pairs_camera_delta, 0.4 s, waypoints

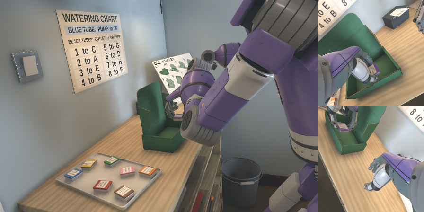R 176 -27 1152, 20 93 30, -97 23 -7, 46, tips 15 16 125, 24 77 125, 6 77 125, -10 41 66. L 80 42 957, 11 95 29, 90 3 -44, 30, tips 16 -23 124, 23 -68 125, 7 -68 125, -10 -43 56. Base. Camera 1241, -11 -95 -30

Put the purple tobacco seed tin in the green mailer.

R: position x=+0 y=+0 z=+0 rotation rx=-0.1 ry=+0.0 rz=+0.1 grip=-1 thumb thumb_x=+0 thumb_y=+0 thumb_z=+0 index index_x=-1 index_y=+0 index_z=+0 middle middle_x=+0 middle_y=+1 middle_z=+0 ring ring_x=+0 ring_y=+0 ring_z=+0 | L: position x=-5 y=+52 z=+50 rotation rx=+0.5 ry=+0.1 rz=-0.3 grip=-15 thumb thumb_x=+0 thumb_y=-13 thumb_z=-3 index index_x=-1 index_y=+6 index_z=-2 middle middle_x=-1 middle_y=+7 middle_z=-3 ring ring_x=+0 ring_y=+0 ring_z=+0 | base forward=+0 left=+0 turn_left=+0.0
